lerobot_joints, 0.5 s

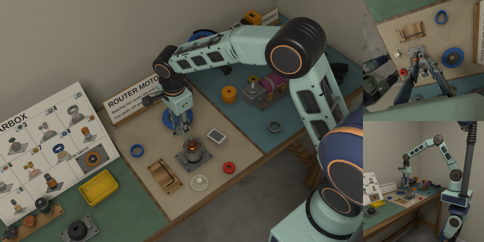R joints -5 28 15 97 -9 56 -65, 511 144 156, -1 0 -100, 100 -2 -1, 31. Torso joints 429. Base. Camera -111 485 1118, 53 -30 -80, -59 -80 -10
{"j1.pos": -5.0, "j2.pos": 28.2, "j3.pos": 15.4, "j4.pos": 97.0, "j5.pos": -8.7, "j6.pos": 56.3, "j7.pos": -65.2, "grip.pos": 22, "t1.pos": 428.6, "forward.pos": 0.0, "left.pos": 0.0, "turn_left.pos": 0.0}

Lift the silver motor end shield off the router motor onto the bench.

{"j1.pos": -8.9, "j2.pos": 45.8, "j3.pos": 12.8, "j4.pos": 84.1, "j5.pos": -11.8, "j6.pos": 51.5, "j7.pos": -63.4, "grip.pos": 0, "t1.pos": 429.4, "forward.pos": 0.1, "left.pos": -0.1, "turn_left.pos": 0.0}
